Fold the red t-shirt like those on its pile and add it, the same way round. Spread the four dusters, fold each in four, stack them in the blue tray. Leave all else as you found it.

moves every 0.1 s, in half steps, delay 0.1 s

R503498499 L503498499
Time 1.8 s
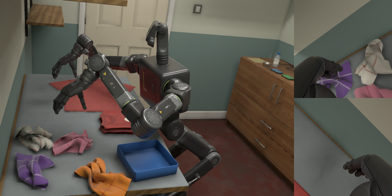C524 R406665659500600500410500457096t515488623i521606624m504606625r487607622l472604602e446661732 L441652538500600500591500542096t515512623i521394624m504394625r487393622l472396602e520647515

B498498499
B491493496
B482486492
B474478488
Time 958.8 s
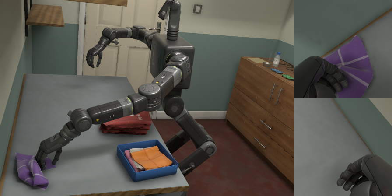C524 R438665722500600500428500430020t515529625i521564625m504564625r487565621l473566609e500621803 L429695502495600498593505538021t515471624i521435625m504434625r487435621l472432609e521633547

Lt501487496m500503499
L498504499t502484495i500506498m500504499l500501500
Lt501487496i500506498m500504499r500501500l500502500
L500502500t501493498i500504499
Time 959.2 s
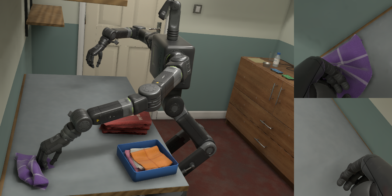C524 R438665722500600500428500430020t515529625i521564625m504564625r487565621l473566609e500621803 L430696502495600498593505538001t516456620i521442623m504439624r488440621l472437609e521633548

L502502501t499514505i500495502m500498502r500497500l500497500
Lt499513505i500494502r500500501l500499500
L502504501t499506502i500497501m500499501r500502500l500502500
Lt500494498i500503499m500501499r500504500l500504500
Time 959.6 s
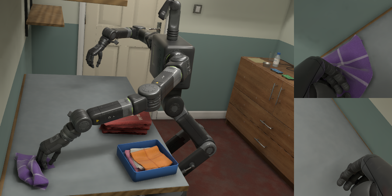C524 R438665722500600500428500430020t515529625i521564625m504564625r487565621l473566609e500621803 L429696502495600498593506538006t516460623i521439625m504439625r487439622l472437609e521633548

Lt501487495i500508498m500503499
Lt501487495i500508498
hold
Li499507498m500502500r500501500l500501500
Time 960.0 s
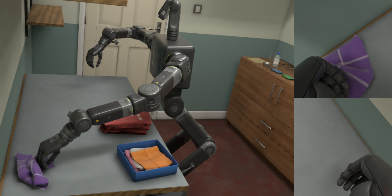C524 R438665722500600500428500430020t515529625i521564625m504564625r487565621l473566609e500621803 L429696502494600498592506538000t516451619i521441624m504442624r488443622l472440609e521633548

L502498501500500500500t499510505i500497501m500501502r500505500l500505500
Lm500502502l500505500
Lt499507504i500497501m500503501r500505500l500506500
Lt500500502m500504501r500505500l500506500
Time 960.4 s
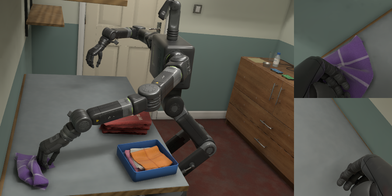C524 R438665722500600500428500430020t515529625i521564625m504564625r487565621l473566609e500621803 L429696502494600498592506538003t515459623i521439625m504444625r487447622l472446609e521633548

Lm500505500r500505500l500505500
L503500499t500509501i500502500m500495500r500491500l500496500
L504498500t500511500m501493499r500489500l501488500
L503492502497500501500t500509500i500504500m501495499r500492500l500492500
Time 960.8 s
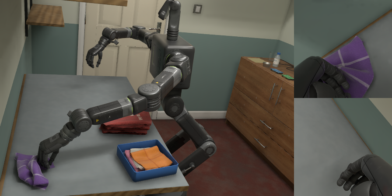C524 R438665722500600500428500430020t515529625i521564625m504564625r487565621l473566609e500621803 L429696502494600498592506538006t515462624i521440626m504442625r487443622l472444610e521633547

L503488502498500503500t500513500i500498500m500495500r500493500l500493500
L503488502498500503500t500507500m500498500r500496500l500495500
Li500494500m500495500r500494500l500493500
L502496504499500502500t500499500m500498500r500497500
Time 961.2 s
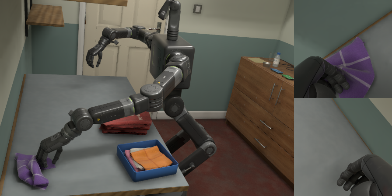C524 R438665722500600500428500430020t515529625i521564625m504564625r487565621l473566609e500621803 L430694502493600497592508537020t515472624i521438625m504437625r487437622l472437610e523632546

Lt500501500i500496500m500496500r500496500l500495500
L502500501
L502504501
L501508503
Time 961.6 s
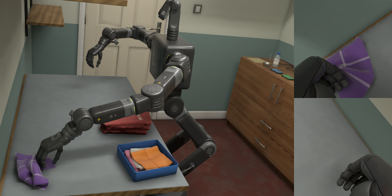C524 R438665722500600500428500430020t515529625i521564625m504564625r487565621l473566609e500621803 L430695502492600497592509537025t515473624i521434626m504433625r487433622l472431610e524632546

hold
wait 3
L500500500
L500502500
hold
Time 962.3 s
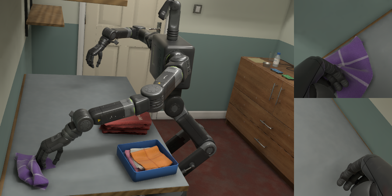C524 R438665722500600500428500430020t515529625i521564625m504564625r487565621l473566609e500621803 L430695502492600497592509537025t515473624i521434626m504433625r487433622l472431610e524633546

L500504500
hold
hold
L502506501
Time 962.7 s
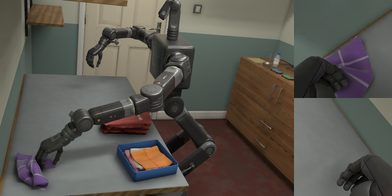C524 R438665722500600500428500430020t515529625i521564625m504564625r487565621l473566609e500621803 L429695502492600497592509537026t514474624i521434626m504433625r487433622l472431610e523633546

Lt501499501
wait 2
Lt502500500
Lt502499500i500501500m500501500r500501500l500501500
hold
L498506499499500502500t502498500
L498506499498500503500t501496499i500502500r500504500l500504500
L498506499499500506500t501491498i500504499m500501500r500506500l500506500
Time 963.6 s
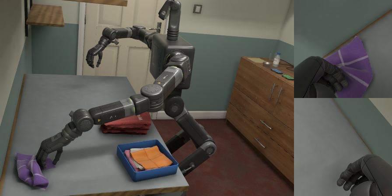C524 R438665722500600500428500430020t515529625i521564625m504564625r487565621l473566609e500621803 L430695502492600496592509537024t515473625i521435626m504434625r487434622l472432610e524633546

L498506499t502484496i500507498m500503499
L497506498498500503500t502480494i500509497m500505498
L496504500497500505500t502483495i500507498r500502500
L497500501i500505498m500503499l501501500
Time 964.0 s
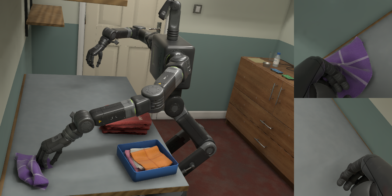C524 R438665722500600500428500430020t515529625i521564625m504564625r487565621l473566609e500621803 L429696502489599495592512537002t516457621i521443623m504438624r487439622l472438610e525634546

L500498500498500503500i500503500m500502500r500502500l501502500
L498500499498500503500t500495498i500504499m500503500r500502500
L498500499498500503500t500496498r500502500l500502500
L500502500t500498499i499503499r500502500l500502500
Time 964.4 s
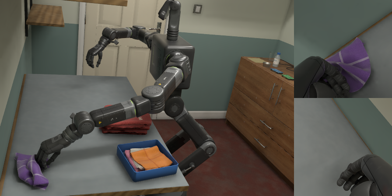C524 R438665722500600500428500430020t515529625i521564625m504564625r487565621l473566609e500621803 L428696502486599494592515537000t516454620i521444623m504441623r487442622l473439610e525634546

Lt500501501i499501500m500500501l500502500
Lt500503502i500500501m500499501
Lt500504502i500499501r500501500
Lt499512503i501494502m500497501r500495500l500495500
L506502501501500498500t499513503i500492502m500498501r500495500
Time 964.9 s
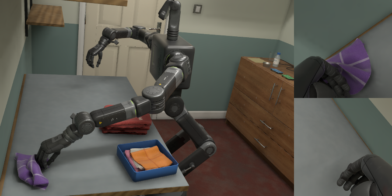C524 R438665722500600500428500430020t515529624i521564625m504564625r487565621l473566609e500621803 L428696502486599494592516537000t516456621i521444624m504441624r487443622l473441610e526634546

L500500500500500500500t499514504
Lt499514504
Lt499514503i500501500
L504504500t500513503
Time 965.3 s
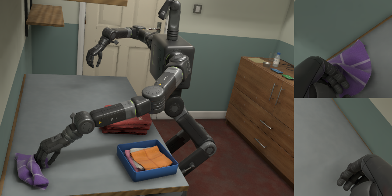C524 R438665722500600500428500430020t515529625i521564625m504564625r487565621l473566609e500621803 L428696502485599494591516537010t515463623i521437626m504439625r487438622l473436610e525634546

Lt500513503
L504504500501500494500t500514503
L501500498505500487500
L499494497508500482500t499516502i500498500m500497501r500497500l500497500
